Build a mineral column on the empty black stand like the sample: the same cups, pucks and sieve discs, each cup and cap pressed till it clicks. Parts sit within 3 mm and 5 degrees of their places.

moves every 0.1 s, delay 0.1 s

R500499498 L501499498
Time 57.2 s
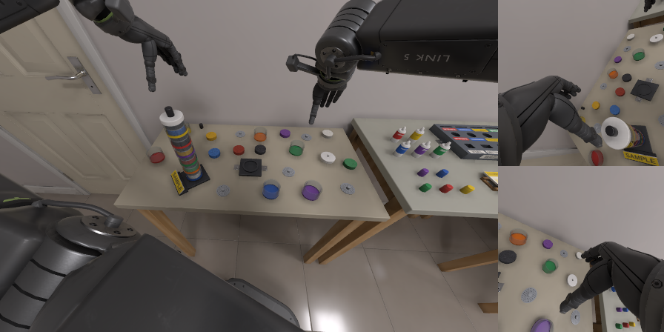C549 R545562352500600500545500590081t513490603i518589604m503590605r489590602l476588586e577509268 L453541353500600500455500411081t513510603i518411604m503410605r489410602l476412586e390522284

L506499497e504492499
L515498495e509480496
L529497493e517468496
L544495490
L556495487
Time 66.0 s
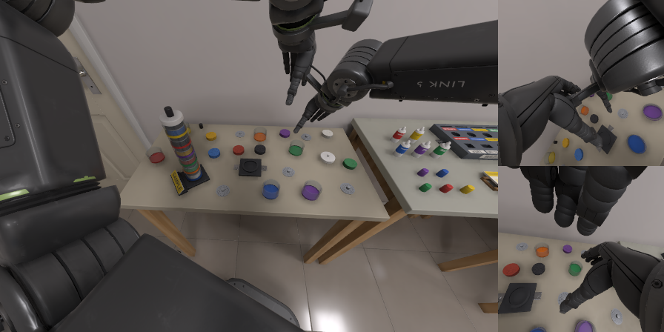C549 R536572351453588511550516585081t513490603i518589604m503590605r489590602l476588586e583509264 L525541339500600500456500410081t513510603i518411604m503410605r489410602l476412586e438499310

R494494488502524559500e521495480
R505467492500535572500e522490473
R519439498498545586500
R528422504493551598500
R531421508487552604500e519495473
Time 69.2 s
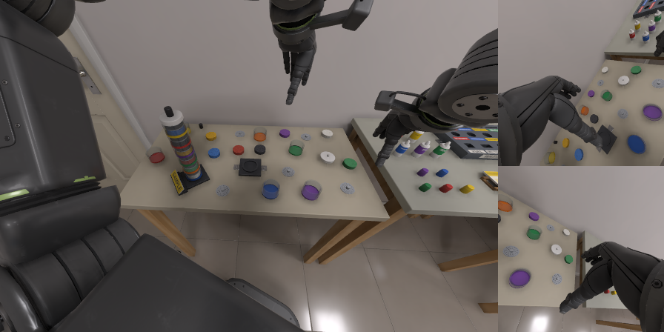C549 R569562317500600500544500590081t513490603i518589604m503590605r489590602l476588586e604507235 L525541339500600500456500410081t513510603i518411604m503410605r489410602l476412586e438499310

B514508527
B522513544
B528518558
B533522567
B535523571
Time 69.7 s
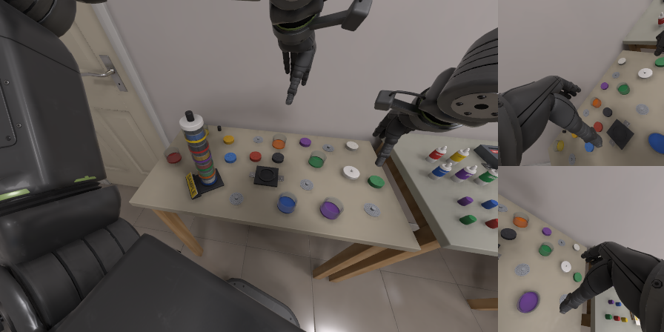C549 R570562317500600500544500590081t513490603i518589604m503590605r489590602l476588586e604507236 L525541339500600500456500410081t513510603i518411604m503410605r489410602l476412586e438499310

B535523570
B532521565
B527518555
B520513542
B512507525
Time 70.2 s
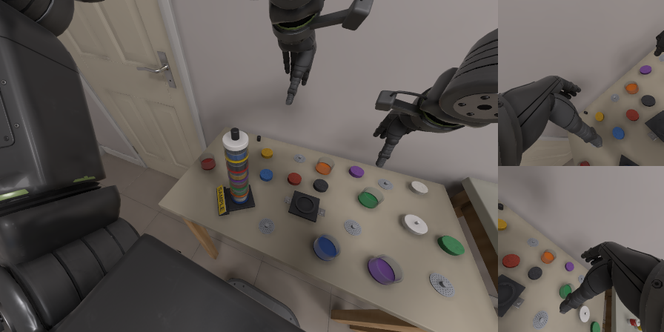C549 R569562316500600500544500590081t513490603i518589604m503590605r489590602l476588586e605506234 L525541338500600499456500410081t513510603i518411604m503410605r489410602l476412586e438499309

hold
hold
hold
hold
hold
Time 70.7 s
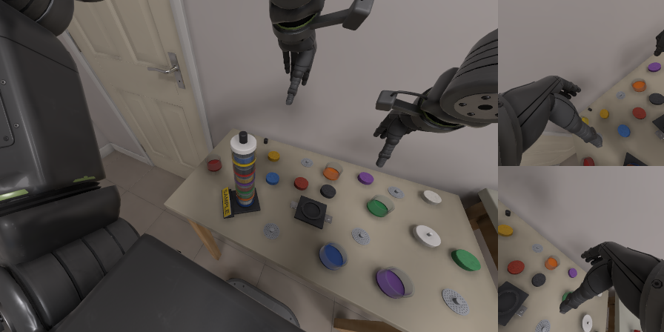C548 R570562317500600500544500590081t513490603i518589604m503590605r489590602l476588586e604507236 L525541339500600500456500410081t513510603i518411604m503410605r489410602l476412586e438499311

hold
hold
hold
hold
hold
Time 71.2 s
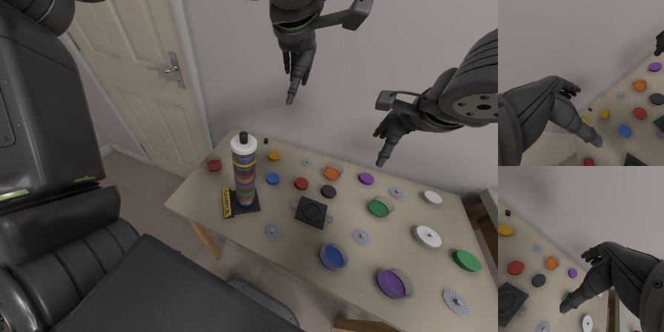C549 R570562317500600500544500590081t513490603i518589604m503590605r489590602l476588586e605507235 L525541339500600500456500410081t513510603i518411604m503410605r489410602l476412586e438499310

hold
hold
Rr500496501
Ri501500500m501500500r500476499l501487505
Ri502500500r501450481l504461502
Rm502500500r502452459l506448481
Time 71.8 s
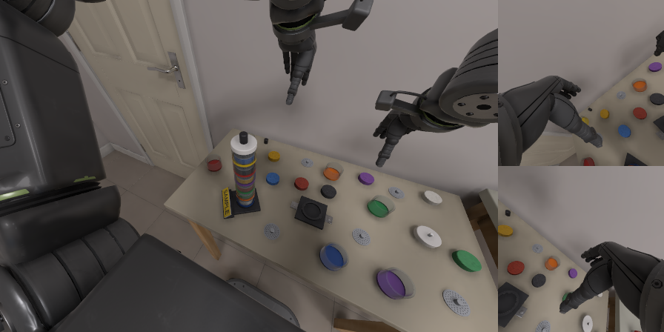C549 R570562317500600500544500590081t513490603i518589604m504590605r489572602l477579590e605507235 L525541339500600500456500410081t513510603i518411604m503410605r489410602l476412586e438499310

Rr502473457l504462461
Rr501494474l502486465
Rl500500484
Rl500501495
R499500498500499500500t500504501i500493501m500496500r500500499
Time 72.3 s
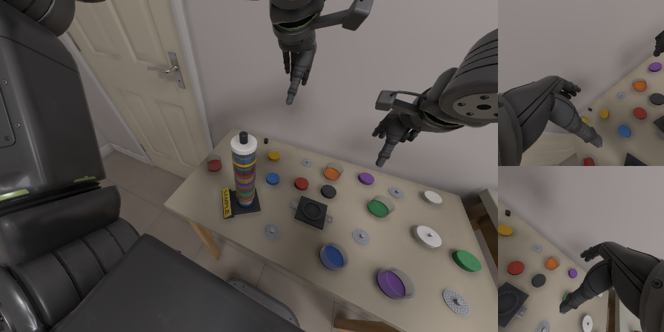C549 R570562317500600500544500590081t513489603i520589604m505590605r491534557l482533552e605507235 L525541339500600500456500410081t513510603i518411604m503410605r489410602l476412586e438499310

R498500495500496500500t500505501i500492501m500495500
R496502492500492500500i500493500m500495500
R495506488500487500500t500506500m500495500
R494510485500483500500m500495500
R493514482500479500500t500507501i500497501r500500499l501500499
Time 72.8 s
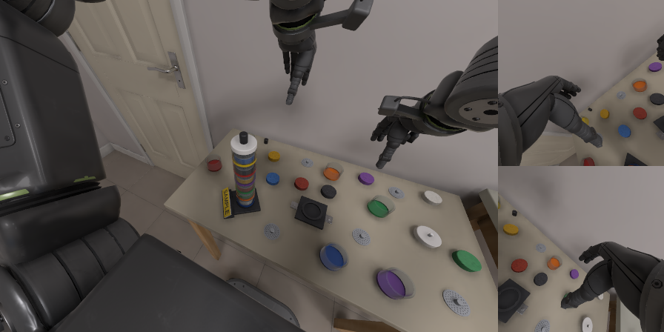C549 R569563314501600500535500594072t513497604i520580605m505583605r491534556l482533551e608509232 L525541339500600500456500410081t513510603i518411604m503410605r489410602l476412586e438499310

R492516481500477501500t500501500i500500501
R492517480500476501500
R491517480500476501500i500501500e515518484
R491517481500476500500r500500501
R491518481500476500500
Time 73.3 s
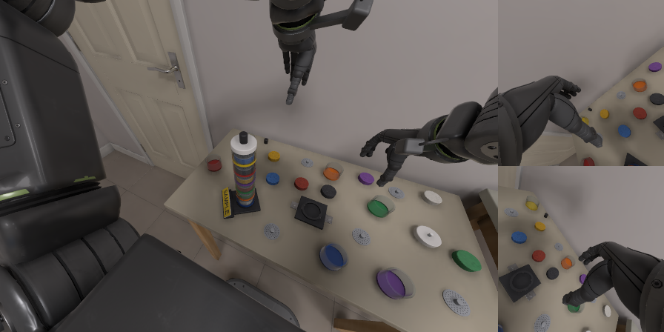C549 R565570307500600500504500600068t513499604i520579606m505580605r492534555l482533550e614516226 L525541339500600500456500410081t513510603i518411604m503410605r489410602l476412586e438499310

R492518481500476500500
R492519481500476500500
R492518481500476500500
R492519481500476500500
R492518482500476500500
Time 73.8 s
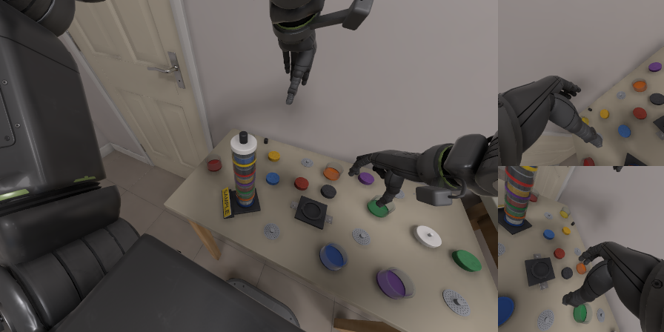C549 R562577300500600500470500595068t513499604i520579606m505580605r492533556l482533550e619525221 L525541339500600500456500410081t513510603i518411604m503410605r489410602l476412586e438499310

R492518482500475500500e507516493
R491518482500475500500e506514494
R491519482500476500500
R491519482500476500500
R492519482500476500500
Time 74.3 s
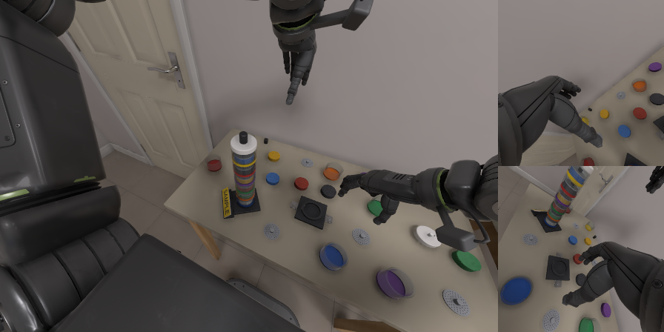C549 R559585293500600501440500580068t513499604i520579606m505580605r492533556l482533550e622531218 L525541339500600500456500410081t513510603i518411604m503410605r489410602l476412586e438499310

R492519482499476500500
R492519482499476500500
R492519482499475500500
R492519482500475500500
R492519482500475500500e502511506
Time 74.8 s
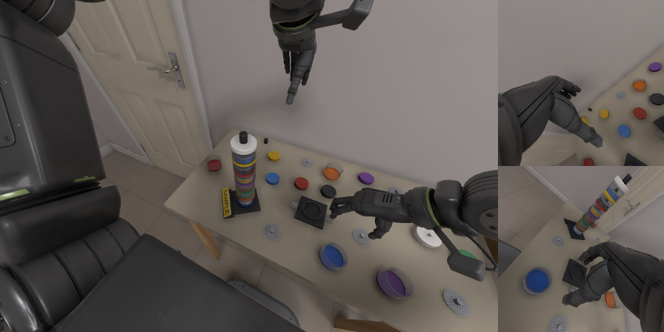C549 R556593286500600500416500555068t513499604i520579606m505580605r492533556l482533550e623538219 L525541339500600500456500410081t513510603i518411604m503410605r489410602l476412586e438499310

R492520482500476500500e501510508
R492520483500476500500e500510511
R493520484500477500500e500510511
R494517487500480500500
R495515489500484500500
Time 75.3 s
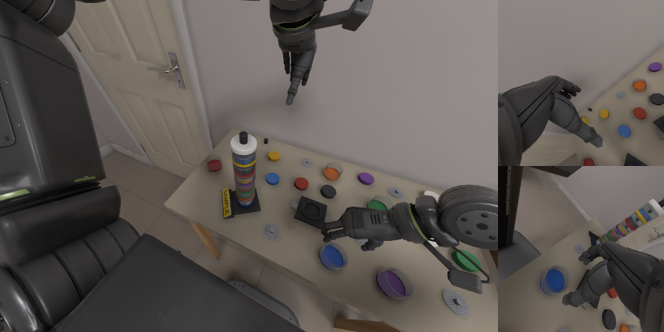C549 R553602279500600500403500524068t513499604i520579606m505580605r492533556l482533550e624542222 L525541339500600500456500410081t513510603i518411604m503410605r489410602l476412586e438499310

R496512493500489500500
R498509496500493500500
R499507498
hold
R499502499
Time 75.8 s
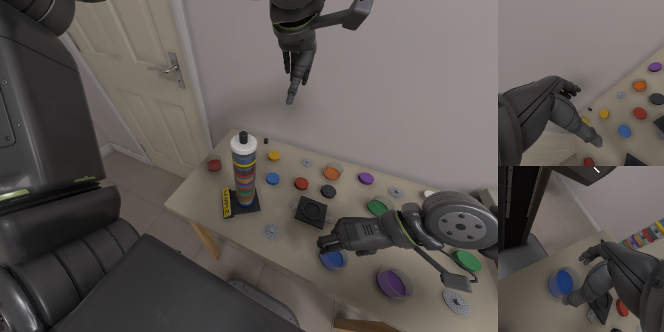C549 R552606277500600500401500511068t513499604i520579606m505580605r492533556l482533550e624544224 L525541339500600500456500410081t513510603i518411604m503410605r489410602l476412586e438499310

hold
hold
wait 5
R499513499t500505500i500497500m500496500
R500525498t500506500m500495500
R500529498499499500500t500506500i500497500m500495500
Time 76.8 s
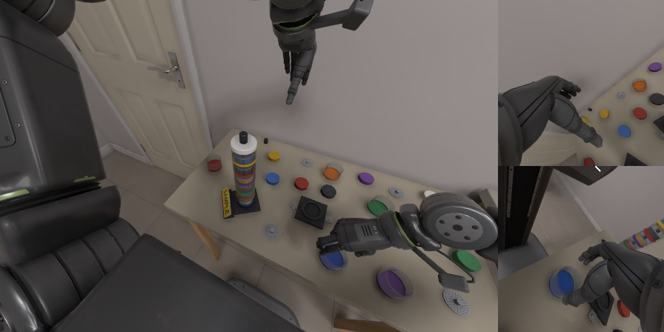C549 R552608277500600500401500511064t513501604i520578606m505578605r492533556l482533550e624545225 L525541339500600500456500410081t513510603i518411604m503410605r489410602l476412586e438499310

R500523499t500505500i500497500m500495500
R499513499t500505500i500497500m500495500
Rt500505500i500497500m500495500
Rt499500500i500497500m500501500
Ri500497500m500501500
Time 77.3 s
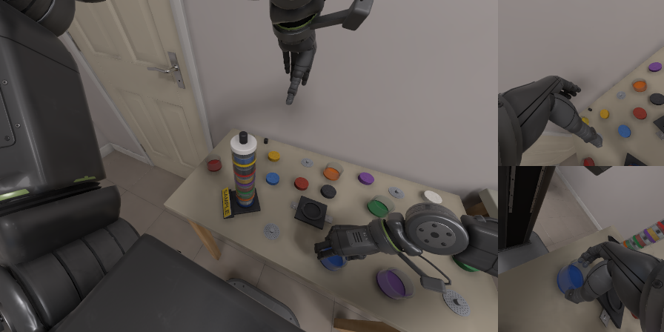C549 R552615277500600499400500510054t513507604i519573606m505572605r492533556l482533550e624548227 L525541339500600500456500410081t513510603i518411604m503410605r489410602l476412586e438499310

Ri500497500
Ri500497500
Rt501508500i500498500m500497500
Rt502524497i500491499m500489498r500500498l500500498
Rt503537491i499483498m500482496
Rt503540488i498480497m499480495r500500497
Rt503540487i498477496m499478494l501500498
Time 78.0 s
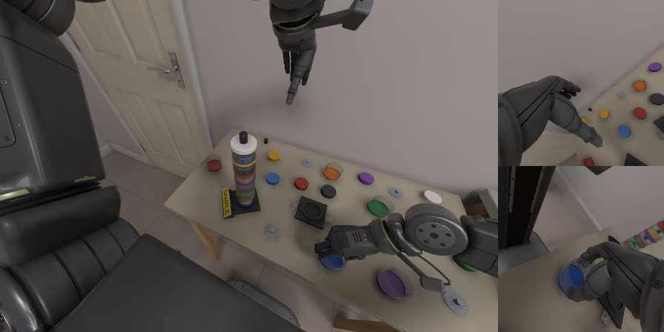C549 R552616276500600499400500510049t512510604i520571606m505572605r492533554l482533548e624548227 L525541339500600500456500410081t513510603i518411604m503410605r489410602l476412586e438499310

Rr500500498
R499496501501501500500t504540487r500500498l501500498
R499490503501502500500r500500498l500500498
R498484511501505500500e499490503
R496481523500508500500r500500498l500500498e495487515
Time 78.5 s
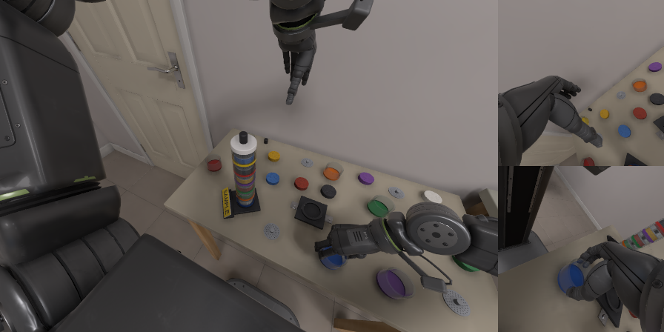C549 R552613278500600500401500512049t512510605i520571606m504571605r492533551l482533545e624547226 L525541339500600500456500410081t513510603i518411604m503410605r489410602l476412586e438499310

R495482537500512500500e492486525
R494483548500515500500e490487531
R493486554500516500500r500501499l500501499e487489536
R492487556501517500500e484488538
R492491553501516500500e484489535
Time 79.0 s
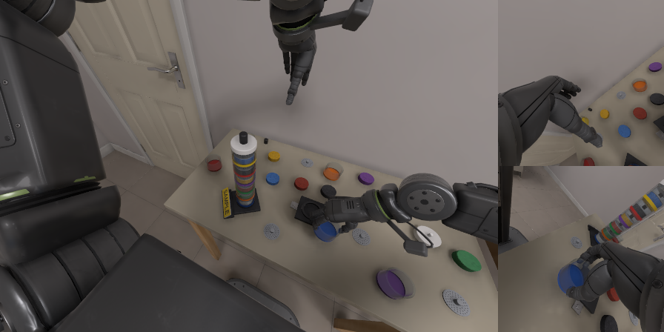C549 R550607296500600499405500531049t512510605i520571606m504571605r492534549l482534543e620541238 L525541339500600500456500410081t513510603i518411604m503410605r489410602l476412586e438499310

R493496546501515500500
R495502534501511500500r500501499l500501499
R497507519
R499509508
R500508501501501500500
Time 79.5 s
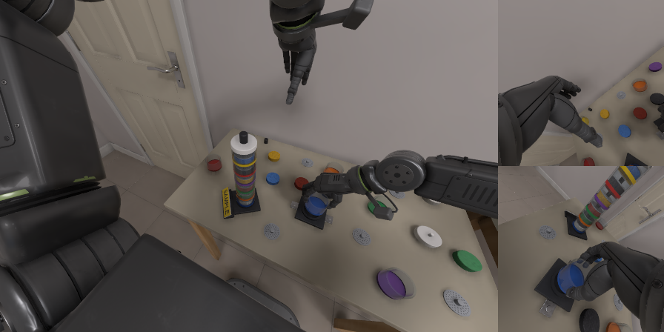C549 R548608309500600500410500544049t512510605i520571606m504571605r492535548l482535542e615540247 L525541339500600500456500410081t513510603i518411604m503410605r489410602l476412586e438499310

R500505500r499501499
hold
hold
R499500499
hold
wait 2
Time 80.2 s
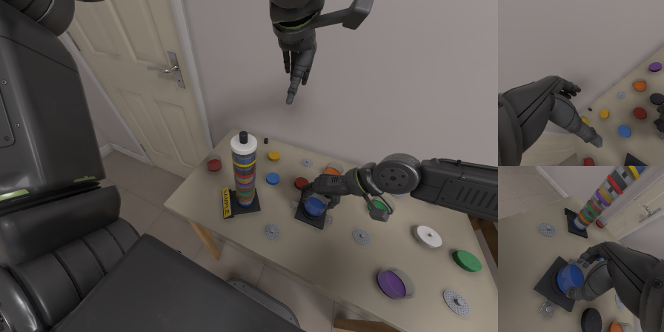C549 R548609309500600500410500544049t512510605i520571606m504571605r491536547l482535542e615541248 L525541339500600500456500410081t513510603i518411604m503410605r489410602l476412586e438499310

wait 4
R499501498
R499503497
R499506497
R499508498
R499508499
R500507499
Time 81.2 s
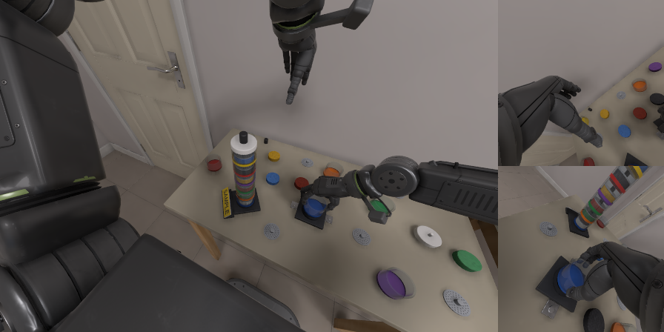C549 R548611309500600500410500544049t512510605i520571606m504571605r491536547l482535542e615542248 L525541339500600500456500410081t513510603i518411604m503410605r489410602l476412586e438499310

R500505499
hold
hold
hold
R500501499i497477496m501479495r500501500
R500503499
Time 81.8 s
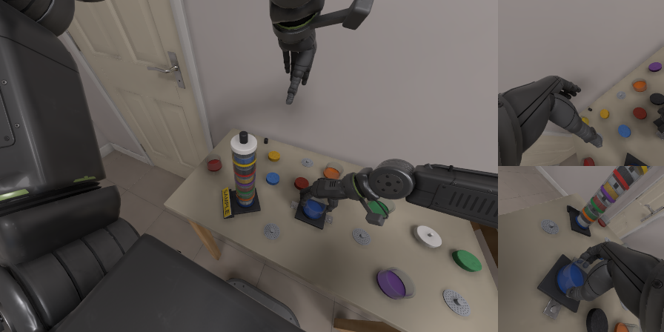C549 R548613309500600500410500544049t512510605i519571605m505571605r491536547l482535542e615542248 L525541339500600500456500410081t513510603i518411604m503410605r489410602l476412586e438499310

R500504500
R500505500
R500506499
R500507499
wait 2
R500507499
R501508500
R501509500
Rt504541486i499479496m499479495
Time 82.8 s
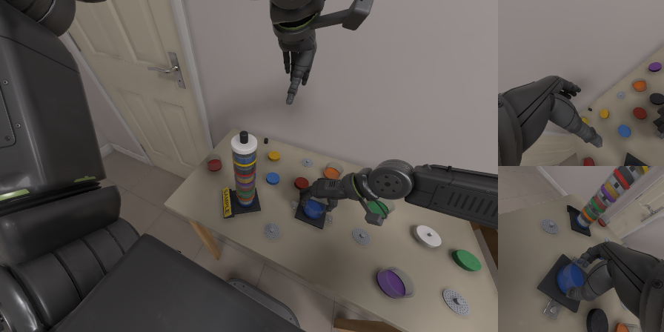C548 R548613310500600501410500544049t512510605i519570605m505571605r491536547l482535542e616543249 L525541339500600500456500410081t513510603i518411604m503410605r489410602l476412586e439499311

R500510500
hold
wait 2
R500503499t502522496i499489499m500489498
R500498499t500501500i500500501m500500501e500496499
R500497499t500499500i500501500m500501500
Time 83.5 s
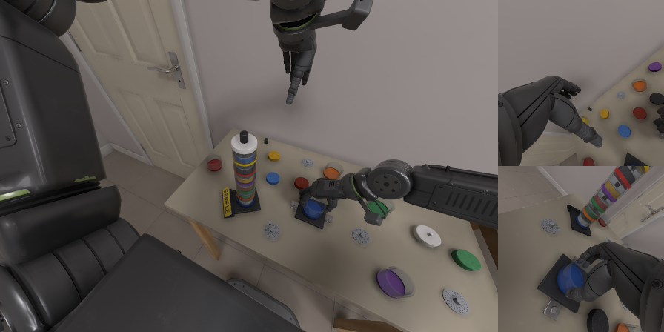C549 R548613309500600500410500544051t513508604i520571605m505571605r491536547l482535542e615543249 L525541339500600500456500410081t513510603i518411604m503410605r489410602l476412586e439499311

Rt500499500i500501500m500501500
Rt500499500i500502500m500502500
Rt500498500i500502500m500502500
Rt500492500i500508500m500508500r500498502l500499502
Rt500492500m500508500r500499503l500498504
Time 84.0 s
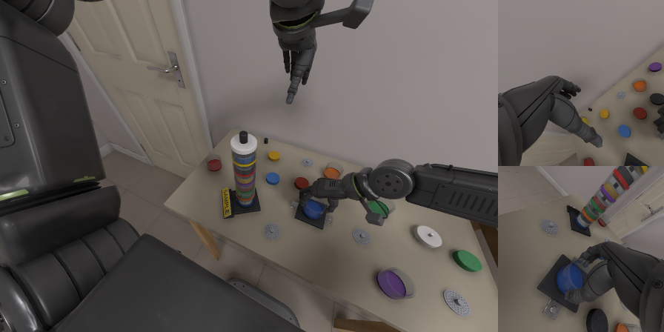C549 R548613309500600500410500544060t513504604i521576605m505576605r491536547l482535543e615542248 L525541339500600500456500410081t513510603i518411604m503410605r489410602l476412586e438499310

Rt500495500i499504500m500505500r500498505l500499503
Rt500499500i499499500m501500500r500500504l501499505
R499494499t500503500i499500500r500499505l501500505
R499485499t500512501i500496501m500495500r500500503l501500503
R508477500500502500500t500503500i500498500m500498500r500500502
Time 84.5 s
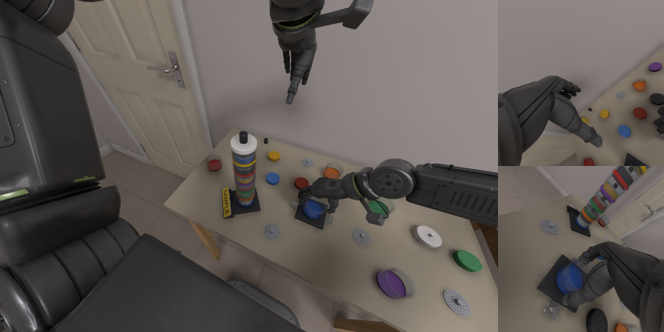C549 R548611309500600500410500544064t513503605i520579606m505579605r491534555l482533550e615541248 L525541339500600500456500410081t513510603i518411604m503410605r489410602l476412586e438499310

R523474502499506500500t500506500i500497500m500497500
R541478504499511500500t500496499i500500499m500499500e512495473
R557484506500515500500t500497500e514498467
R567492507500517500500t500496500e514503466
R572496507500518500500e513507467
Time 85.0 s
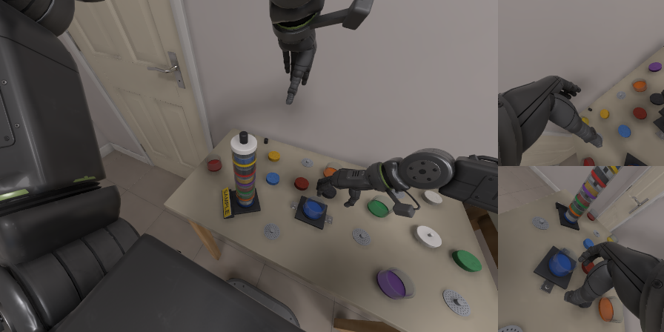C549 R564603311500600500418500557062t512502604i520577605m505577605r491534555l482533550e620540237 L525541339500600500456500410081t513510603i518411604m503410605r489410602l476412586e438499310

R573500508500518499500e510509473
R574501508500518499500e508509476
R574503508500518499500e506509481
R574504507500518499500e505510485
R573505508500518499500e503508491
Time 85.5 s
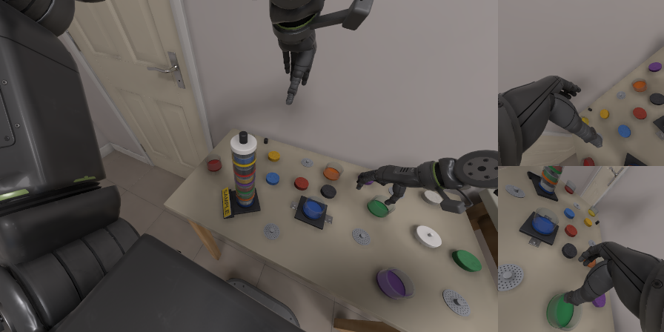C549 R594604314499600500435500576062t512502604i520577605m505577605r491534555l482533550e623544227 L525541339500600500456500410081t513510603i518411604m503410605r489410602l476412586e438499310

R573506508500518499500e502509496
R573506508500518499500e501509501
R573507508500518499500e499507506
R573508508500518499500
R572509508500518499500
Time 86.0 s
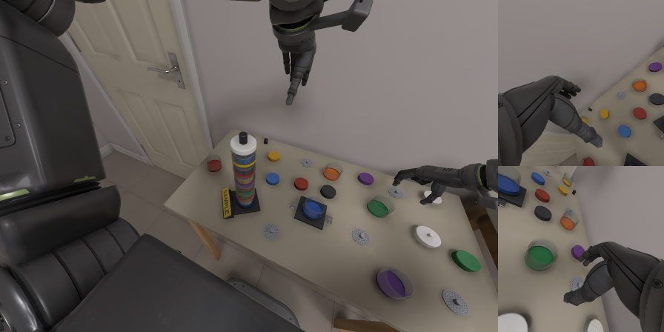C549 R624607318499600499455500590062t512502604i520577605m505577605r491534555l482533550e623547227 L525541339500600500456500410081t513510603i518411604m503410605r489410602l476412586e438499310

R567509508500517499500
R558509507501515499500
R544510505501512498500
R529510503500508498500
R516509502500505499500
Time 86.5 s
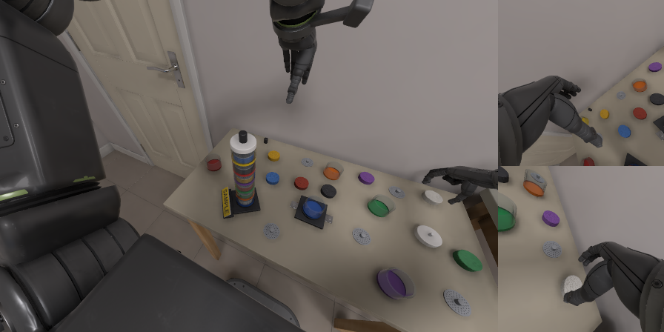C549 R647610320499600500474500597062t512502604i520577605m505577605r491534555l482533550e622552234 L525540339500600500456500410081t513510603i518411604m503410605r489410602l476412586e438499310

R506507501
R501504501
hold
R499500500500500499500
hold
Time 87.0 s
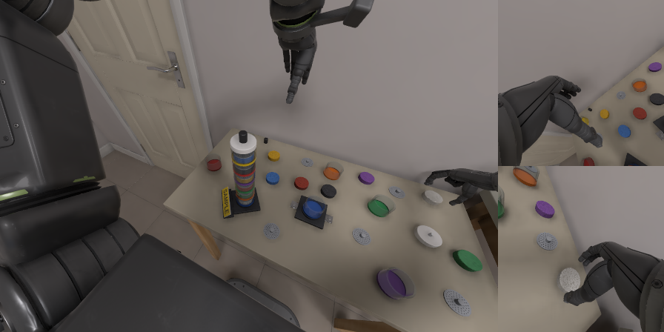C549 R649613320499600500476500597062t512502604i520577605m505577605r491534555l482533550e622553235 L525540339500600500456500410081t513510603i518411604m503410605r489410602l476412586e438499310

hold
hold
hold
R498499499
hold
hold
R498498499
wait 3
R499509499t500503500i500496500m500497500
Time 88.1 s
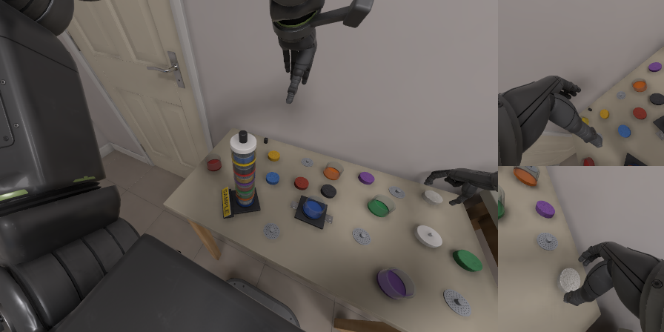C549 R649612320500600500476500597062t512502604i520577605m505577605r491534555l482533550e622553235 L525540339500600500456500410081t513510603i518411604m503410605r489410602l476412586e438499310

R499518499t500505500i500494500m500495500
R499521499t500505500i500494500m500495500
R499516500t500505500i500494500m500495500e497506506
R499509500t500505500i500494500m500495500
Rt500504500i500495500m500495500
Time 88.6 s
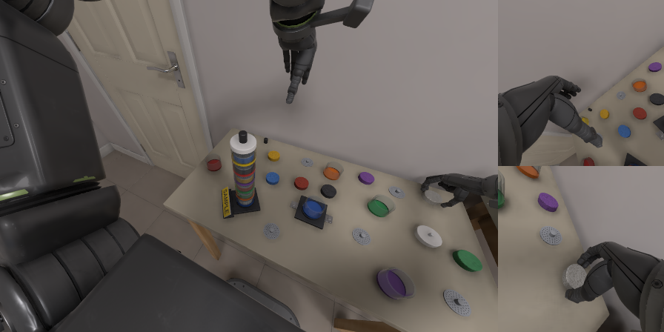C549 R649619320500600500476500597047t513509604i520568605m505569605r491534555l482533550e621556236 L525541339500600500456500410081t513510603i518411604m503410605r489410602l476412586e438499310

Rt500504500i500495500m500495500
Rt500504500i500498500m500495500
Rt501500500i500500501m500499500
Rt500507499i500497500m500498499
Rt501514498i500493499m500494498r500500498l500500498
Rt501519497i499491498m500491498
Rr500500498
Rt501519497i499490499m500490498r500500498l501500498
Rr500500498
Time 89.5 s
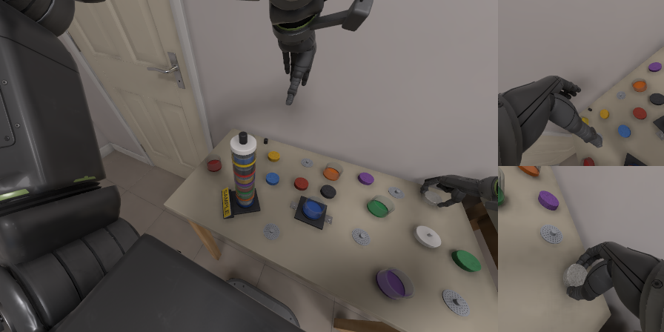C549 R649620320500600500476500597040t513512604i520564605m505565605r492534552l482533547e621557237 L525541339500600500456500410081t513510603i518411604m503410605r489410602l476412586e438499310

Rr500500498l501500498
R497495499501500500500
R494487498501498500500r500500498l500500498
R483479497501495500500
R467474496500491500500
R451473494500488500500i499491498r500501498l500501499
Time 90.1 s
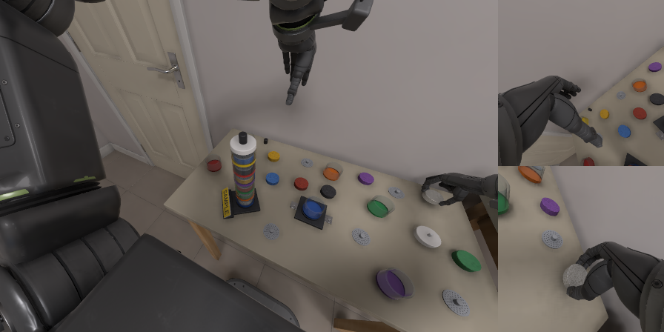C549 R645615320500600500472500596040t513512604i520564606m505565605r492534549l482533545e622554233 L525541339500600500456500410081t513510603i518411604m503410605r489410602l476412586e438499310

R439474492500485500500e504480479
R432477491500483500500e503482482
R428480491500482500500e502485487
R426482491500482500500e501488492
R425484491500482501500r500501499l500501499e499487498
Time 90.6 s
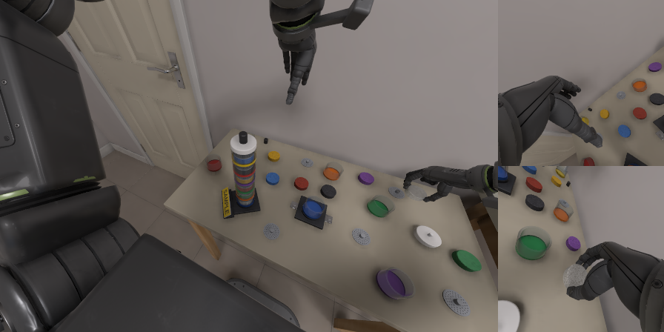C549 R619607317501600501451500587040t513512604i520564605m505565605r492535548l482534544e624547226 L525541339500600500456500410081t513510603i518411604m503410605r489410602l476412586e438499310

R424485490500482501500e498488502
R424486490500482501500
R424487491500482500500
R424488491499482500500
R424490491499482500500e493489522
